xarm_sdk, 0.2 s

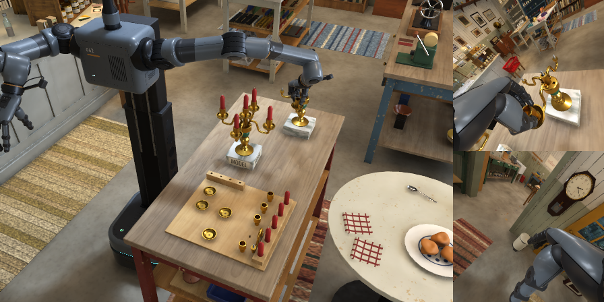R 606 -26 424, 0 0 -100, 100 0 0, 96, tips 17 -13 122, 29 106 123, 6 107 125, -18 107 121. L -223 717 238, -4 2 -100, 72 69 -2, 20, tips 18 -29 124, 25 -65 124, 6 -66 125, -13 -40 66. Base. Camera 1337 959 1205, -73 -27 -63, -35 94 0
right.set_servo_cartesian([606.3, -26.1, 423.9, 180.0, 0.1, 90.0])
right.set_gripper_position(850)
right.move_thumb(16.9, -12.7, 121.9)
right.move_index(29.1, 106.0, 123.5)
right.move_middle(5.6, 107.0, 124.6)
right.move_ring(-18.0, 106.8, 121.1)
left.set_servo_cartesian([-223.4, 717.0, 238.0, -178.9, -2.5, 133.5])
left.set_gripper_position(180)
left.move_thumb(17.5, -28.9, 123.5)
left.move_index(25.2, -65.3, 124.2)
left.move_middle(5.6, -66.3, 124.8)
left.move_ring(-13.1, -40.2, 65.9)
base.move(0.0, 0.0, 0.0)

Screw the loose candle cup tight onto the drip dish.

right.set_servo_cartesian([606.6, -26.3, 423.8, 180.0, 0.0, 90.0])
right.move_thumb(16.8, -12.7, 121.9)
left.set_servo_cartesian([-223.3, 717.2, 238.8, -178.3, -2.1, 115.5])
left.set_gripper_position(23)
left.move_thumb(17.5, -39.9, 120.5)
left.move_index(25.2, -61.3, 123.2)
left.move_middle(5.6, -60.3, 122.8)
left.move_ring(-13.1, -40.2, 63.2)
